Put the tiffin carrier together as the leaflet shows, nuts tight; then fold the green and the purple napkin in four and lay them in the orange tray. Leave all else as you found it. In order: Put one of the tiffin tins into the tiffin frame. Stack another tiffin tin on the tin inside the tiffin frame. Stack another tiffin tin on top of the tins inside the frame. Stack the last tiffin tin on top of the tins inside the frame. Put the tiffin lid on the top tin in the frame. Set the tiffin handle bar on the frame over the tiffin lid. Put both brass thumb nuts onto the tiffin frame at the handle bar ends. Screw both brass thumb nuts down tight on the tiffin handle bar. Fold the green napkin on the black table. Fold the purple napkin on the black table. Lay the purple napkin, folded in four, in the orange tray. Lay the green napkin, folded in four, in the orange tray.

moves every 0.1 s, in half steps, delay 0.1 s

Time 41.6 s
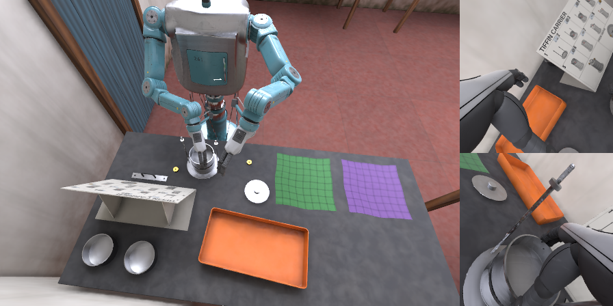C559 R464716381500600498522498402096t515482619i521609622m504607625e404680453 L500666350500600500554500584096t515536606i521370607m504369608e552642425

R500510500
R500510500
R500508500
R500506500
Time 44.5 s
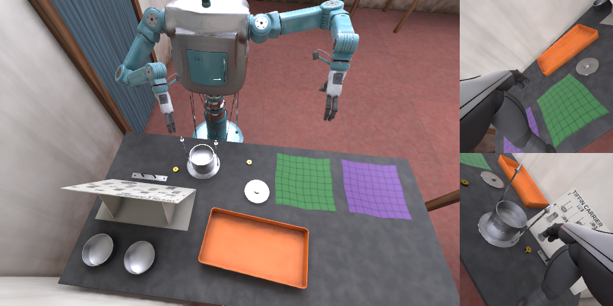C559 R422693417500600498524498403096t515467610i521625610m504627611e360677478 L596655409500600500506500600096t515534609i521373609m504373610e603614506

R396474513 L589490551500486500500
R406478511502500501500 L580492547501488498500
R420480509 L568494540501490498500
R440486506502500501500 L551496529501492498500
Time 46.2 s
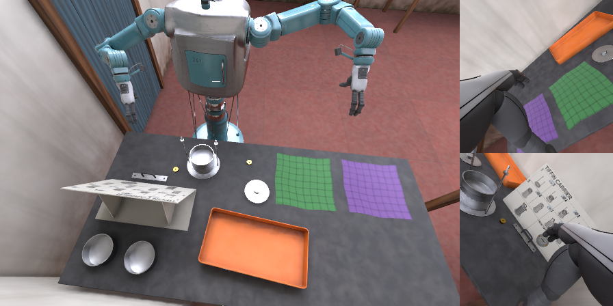C559 R385686423499600500514500401096t515467610i521625610m504627611e343662505 L610653403500600500504500600096t515534609i521373609m504373610e601612494

B519506444
B521507438
B523507434
B525508430
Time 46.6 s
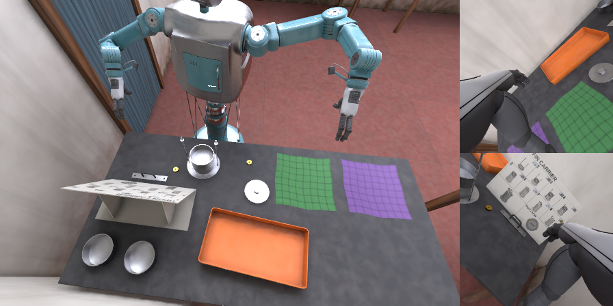C559 R371686431499600500496500400096t515467610i521625610m504627611e344662520 L589653371500600500522500598096t515534609i521373609m504373610e596612461

B526508426
B527508423
B528508421
B528508420
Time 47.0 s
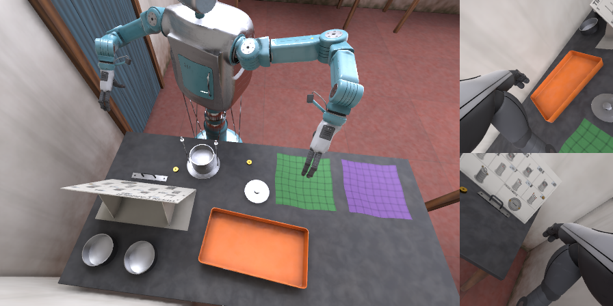C559 R357686442499600500476500403096t515467610i521625610m504627611e348662533 L559653340500600500541500591096t515534609i521373609m504373610e586612430

B528508420
B528508420
B527508421
B526508424
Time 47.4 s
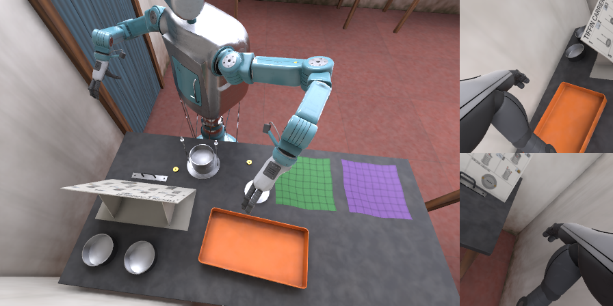C559 R344686460499600500452500412096t515467610i521625610m504627611e358662550 L514653311500600500562500578096t515534609i521373609m504373610e562612392

B526508427
B525508430
B523507435
B521507440
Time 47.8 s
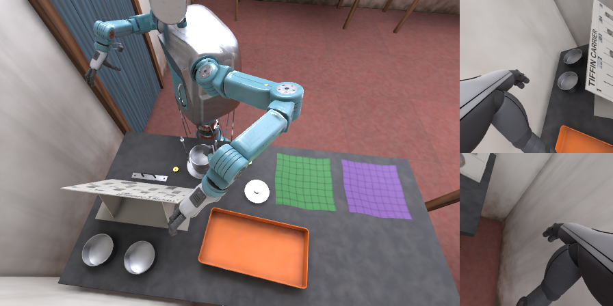C559 R335686481499600500432500427096t515467610i521625610m504627611e373662566 L461653293500600500580500560096t515534609i521373609m504373610e525612357

L502498501500500500500 B519506446
B516505452
B514505459
B512504466
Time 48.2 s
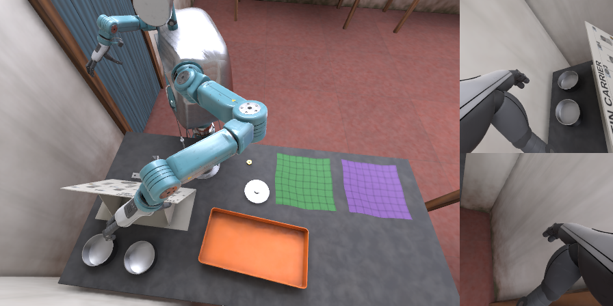C559 R333686495499600501421500439096t515467610i521625610m504627611e383662572 L427653290500600500589500546096t515534609i521373609m504373610e502612343

B509503473
B506502481
B503501490
L502500501
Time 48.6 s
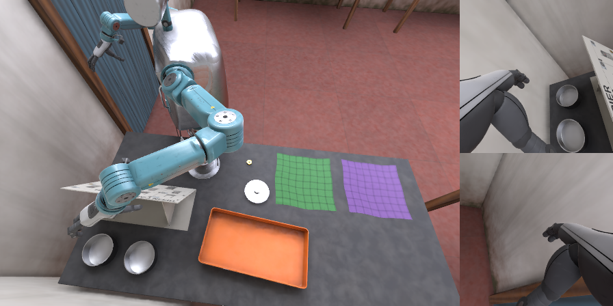C559 R332686502499600501416500445096t515467610i521625610m504627611e387662575 L411653290500600500592500539096t515534609i521373609m504373610e492612338

hold
hold
hold
L498512483501500498500
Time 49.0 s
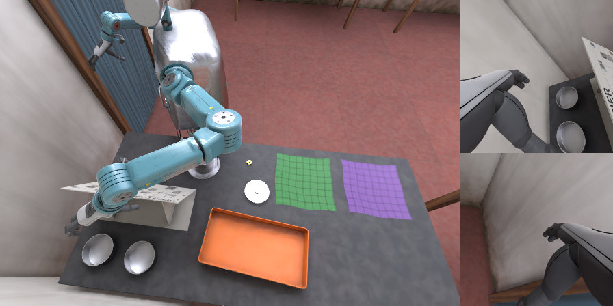C559 R333686502499600501416500445096t515467610i521625610m504627611e387662575 L411653290500600500592500539096t515534609i521373609m504373610e492612338

L498526463502500494500
L496544446503498492500
L494556440503498490500
L494568445503500490500
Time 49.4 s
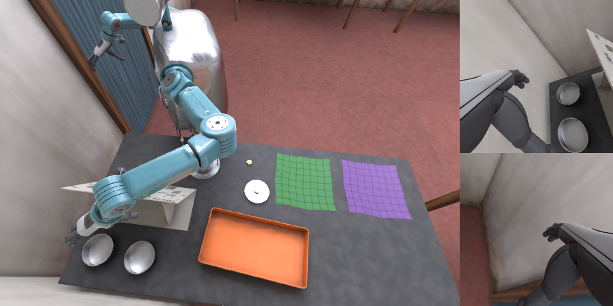C559 R333686502499600501416500445096t515467610i521625610m504627611e387663575 L410660282504600502592495540096t515534609i521373609m504373610e485616333

L495576454503500492500
L498580466501498496500
L500582477
L500584490498500499500
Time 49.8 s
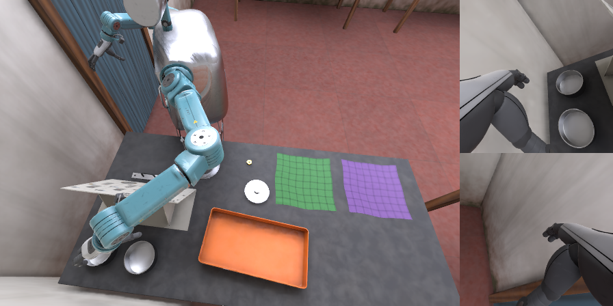C559 R332686502499600501416500445096t515467610i521625610m504627611e387662575 L410676273509599505591490540096t515534609i521373609m504373610e478621329

L500584497
L498584499
L500584500
L500586500
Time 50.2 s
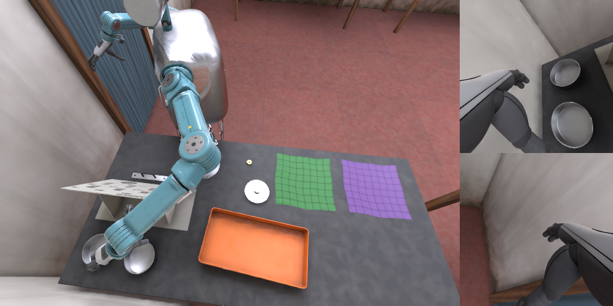C559 R333686502499600501416500445096t515467610i521625610m504627611e387662575 L410694272509599504591490540096t515534609i521373609m504373610e474624327

L500584500
L500580500
L500574500
L500566500
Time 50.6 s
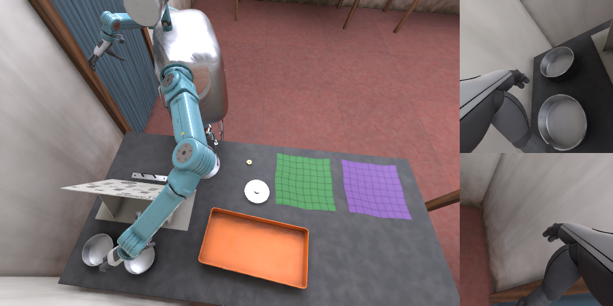C559 R333686502499600501416500445096t515467610i521625610m504627611e387662575 L410712272509599504591490540096t515534609i521373609m504373610e469630325

L500556500
L500546500
L500536500
L500520500
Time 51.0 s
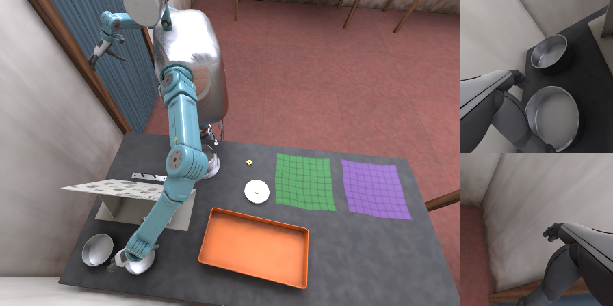C559 R333686502499600501416500445096t515467610i521625610m504627611e387662575 L410723272509599504591490540096t515534609i521373609m504373610e464634324

hold
hold
hold
L499514502t500494505i500504504m500504504
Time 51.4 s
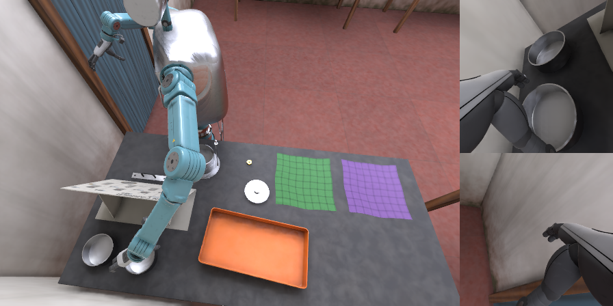C559 R333686502499600501416500445096t515467610i521625610m504627611e387662575 L410725272509599504591490540096t515534609i521373609m504373610e464634324

L498528503501500498500
L498534503i500505504m500504504
L499530502i500506504m500505504
L500518500i500505504m500505504
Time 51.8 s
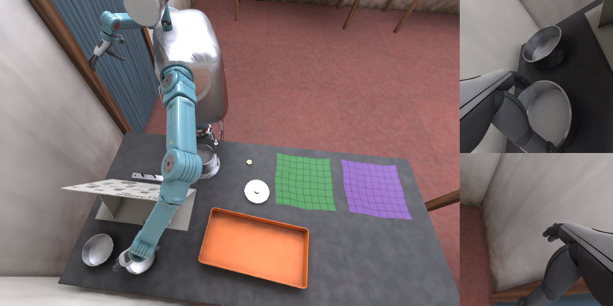C559 R332686502499600501416500445096t515467610i521625610m504627611e387663575 L409731272510599505591489540096t515528614i521379614m504378615e460638324

Lt500499501i500505504m500506504
Lt500498501i500505503m500506503
L500500500t500497502i500506504m500505504
Lt500496502i500505503m500505503
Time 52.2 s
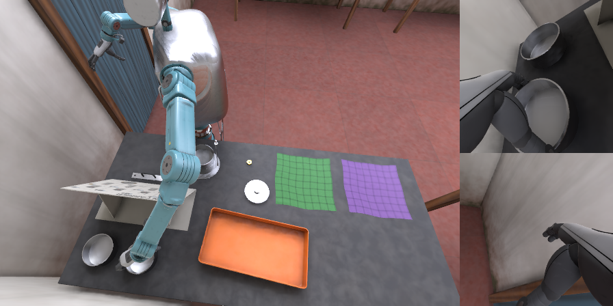C559 R333686502499600501416500445096t515467610i521625610m504627611e387662575 L409732272510599505591489540096t515525615i521385619m504385620e460638324

Lt500496502i500499499m500505503
Lt500497502m500506503
Lt500502499m500505503
Lm500505502
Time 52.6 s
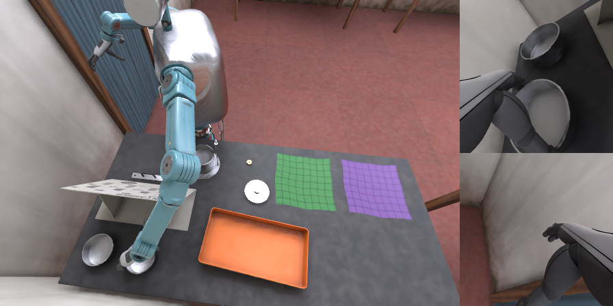C559 R333686502499600501416500445096t515467610i521625610m504627611e387663575 L410732272510599505591489540096t515522618i521385618m504390624e460638324

Lt500498501m500500499
Lt500493503i500503501m500501499
Lt500489504i500505502m500502500
Lt500492503i500505502m500504501
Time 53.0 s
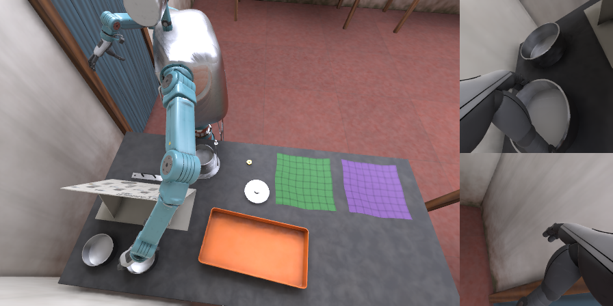C559 R333686502499600501416500445096t515467610i521625610m504627611e387662575 L410732272510599505591489540096t515519619i521387619m504391623e460638324

Lt500496502m500506502
Lt499496501i500503501m500507501
Lt499495502i500504502m500508502
Lm500509502
hold
L500498500
L500482500
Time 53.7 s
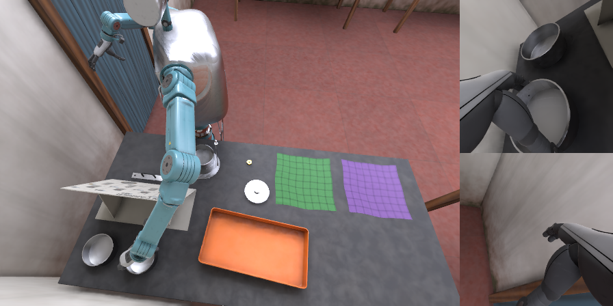C559 R333686502499600501416500445096t515467610i521625610m504627611e387663575 L410732272510599505591489540096t516518620i521388620m504391624e460638324

L500460500
L500440500
L500426500
L500412500
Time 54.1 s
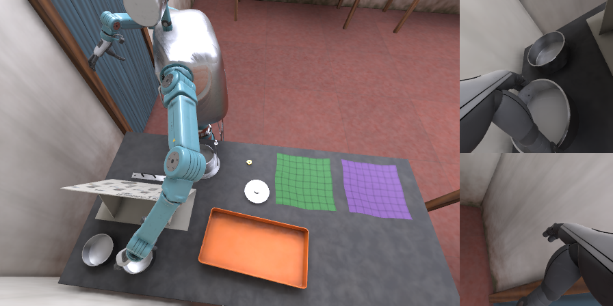C559 R333686502499600501416500445096t515467610i521625610m504627611e387663575 L410722272510599504591489540096t516518620i521388620m504391624e464634324

L500400500
L500392500
L500390500
L500388500
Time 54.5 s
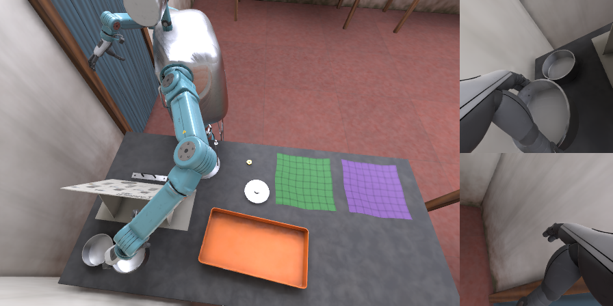C559 R333686502499600501416500445096t515467610i521625610m504627611e387662575 L410698272510599504591489540096t516518620i521388620m503391625e474625327

L500390500
L500390500t498496501m501509502e517490508
L499390502
L500390500
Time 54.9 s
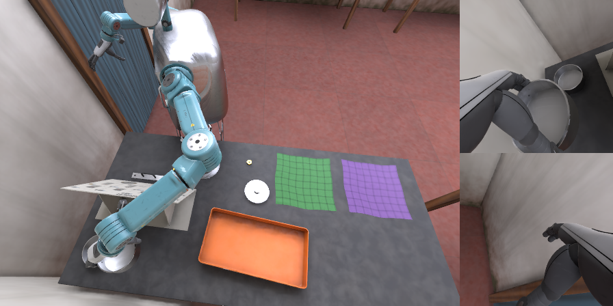C559 R333686502499600501416500445096t515467610i521625610m504627611e387663575 L410674272510599504591489540096t516518620i521389620m504391625e477621329

L500392503
L494398518
L485410539
L475444569500498500500
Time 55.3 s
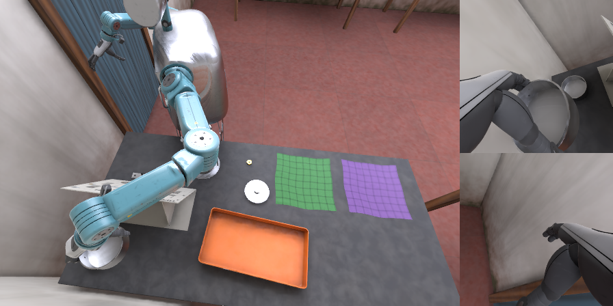C559 R333686502499600501416500445096t515467610i521625610m504627611e387663575 L409654275510599504591489540096t516518620i521389620m504391625e477620329

L469480592
L468502604500496500500
L467510606
L465512604502498501500
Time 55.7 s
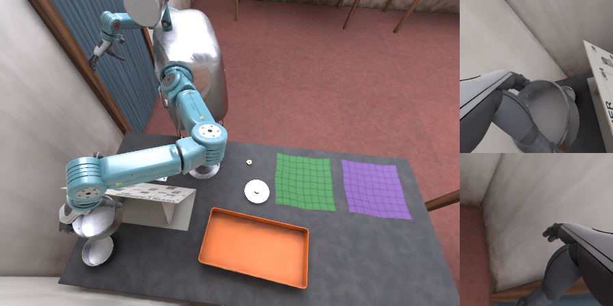C559 R333686502499600501416500445096t515467610i521625610m504627611e387663575 L401650297510599504590489542096t516518620i521389620m504391625e483616332

L465510604502498501500
L465510604503496500500e494504495
L465512604i499504502e481510488
L463510603502498501500e469514484
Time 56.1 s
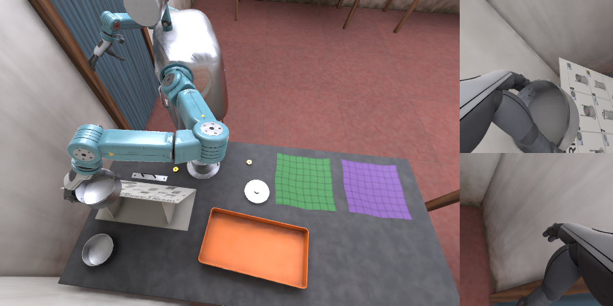C559 R333686502499600501416500445096t515467610i521625610m504627611e387662575 L393653319510599504589489544096t516518620i521388620m504391625e481616331

L465510604502498501500
L465512604503496500500
L465512604
L465510604502498501500
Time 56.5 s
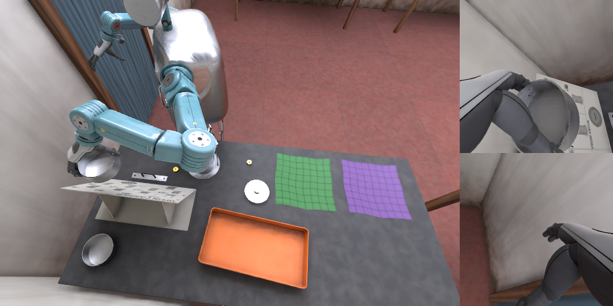C559 R333686502499600501416500445096t515467610i521625610m504627611e387662575 L386655339510599505588489546096t515518620i521388620m504391625e473620327

L467510601502498501500
L469508592502496501500
L472506579
L479506560e416526511
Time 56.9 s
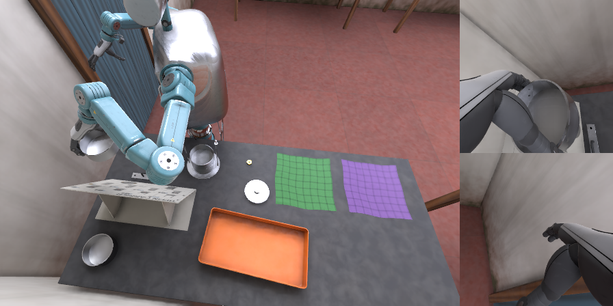C559 R332686502499600501416500445096t515467610i521625610m504627611e387662574 L378657361509599506587490548096t515518620i521388620m504391625e443637324

L487504540501500498500e447504510
L494502521e472498506
Le494498501
L500500500
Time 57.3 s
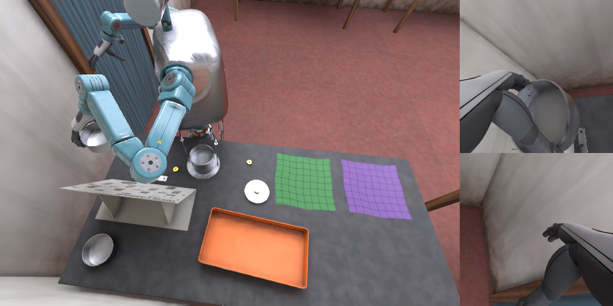C559 R332686502499600501416500445096t515467610i521625610m504627611e387662575 L376658367509599506587489548096t515518620i521388620m504391625e436638325

hold
B499500501
B494499507
B485497518
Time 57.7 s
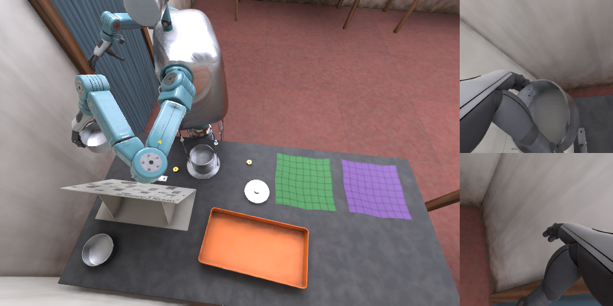C559 R333686501499600501417500445096t515467610i521625610m504627611e387662574 L377658366510599506587489549096t515518620i521388620m504391625e438638325

B473495531
B463494544
B454492554
B447490562
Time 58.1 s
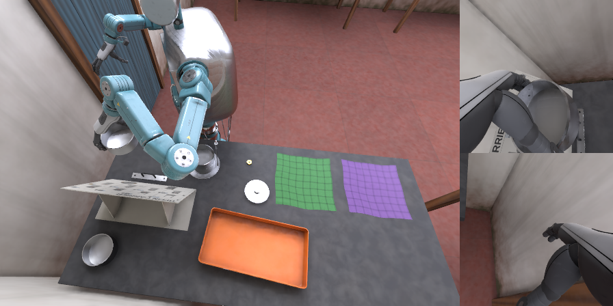C559 R343686493499600501425500434096t515467610i521625610m504627611e387662572 L404658364509599508580489559096t515518620i521388620m504391625e470637331

B443488568
L502498504 B440487572
B439487573
B440487572
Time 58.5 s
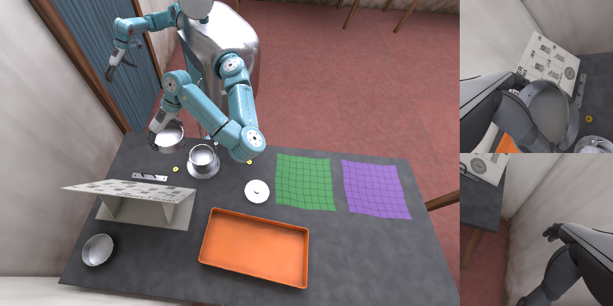C559 R360686482499600501438500421096t515467610i521625610m504627611e388662569 L445658368507599509567489573096t515518620i521388620m504391625e509637345

B443488568
B447490562
B454491554
B463493545
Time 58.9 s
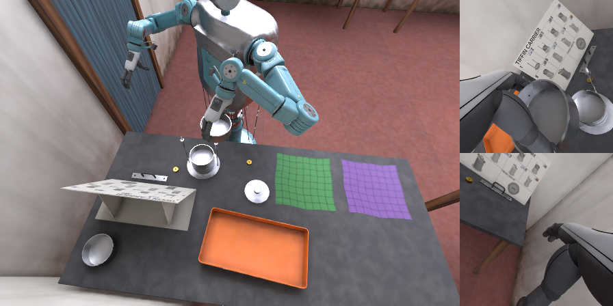C559 R380686475499600500456500410096t515467610i521625610m504627611e390662565 L487658381505599510551489585096t515518620i521388620m504391625e556638372

B473495534
B483497521
hold
hold
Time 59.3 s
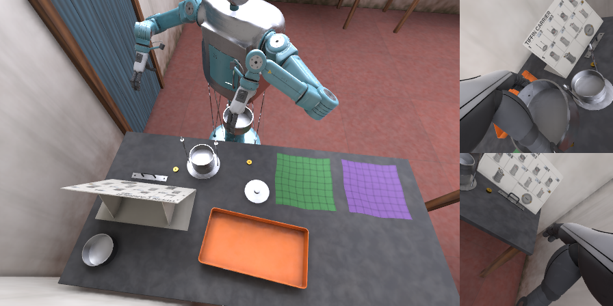C559 R389685473499600500464500407096t515467610i521625610m504627611e391662564 L504658389504599510543489590096t515518620i521388620m504392625e577638390

hold
hold
Li499506502m501509501
hold
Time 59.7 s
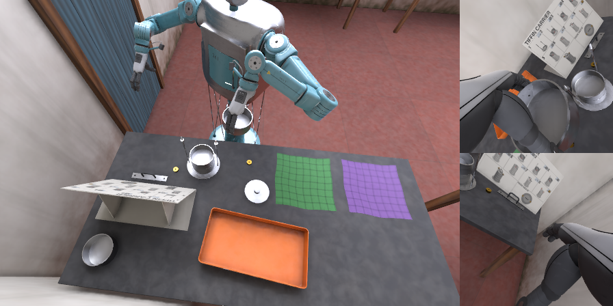C559 R389686473499600500464500407096t515467610i521625610m504627611e391662564 L503658388504599511543489590096t515518620i521388620m504392625e576638389

hold
hold
Le509486502
Le516468505
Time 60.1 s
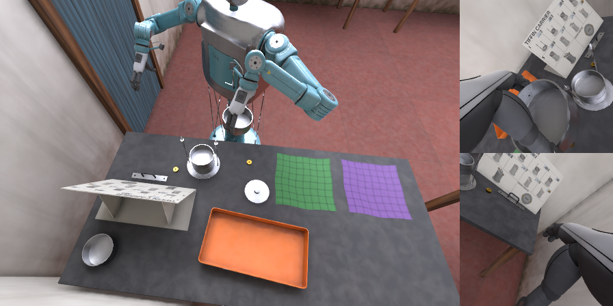C559 R389686473499600500464500407096t515467610i521625610m504627611e391663564 L503658388504599511543489590096t515519620i521389620m504392625e577636389

Le518464506
Le515466507
Le512468507
Le512468507
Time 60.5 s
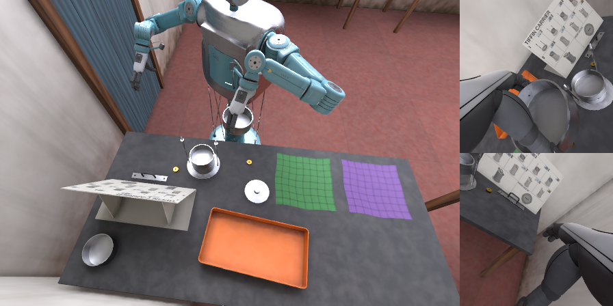C559 R389686473499600500464500407096t515467610i521625610m504627611e391663564 L503658388504599510543489590096t515519620i521389620m504392625e580631390

Le511474506
Le509478505
Re500498500 Le508476506
Le508476509
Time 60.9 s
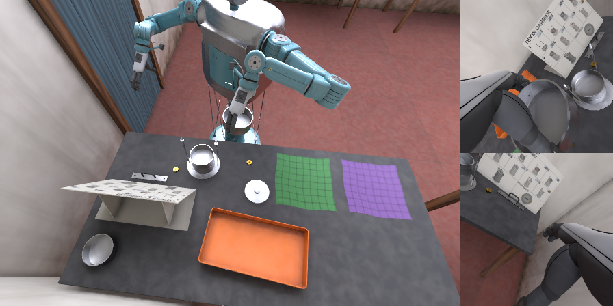C559 R389686473499600500464500407096t515467610i521625610m504627611e391662564 L503658388504599511543489590096t515519620i521389620m504392625e582625392

Le507478508
Le507476508
Le504474508
Le507476508
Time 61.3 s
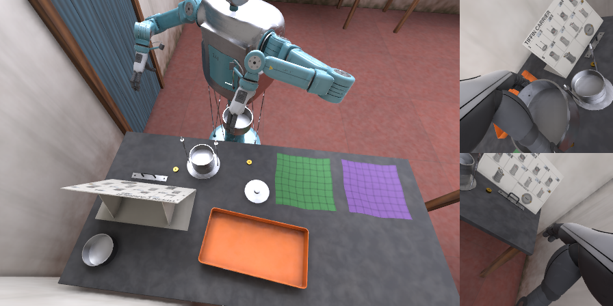C559 R389686473499600500464500407096t515467610i521625610m504627611e391662564 L503658388504599511543489590096t515519620i521389620m504392625e584619394

Le504476508
Le504476508
Le505474509
Le504472511
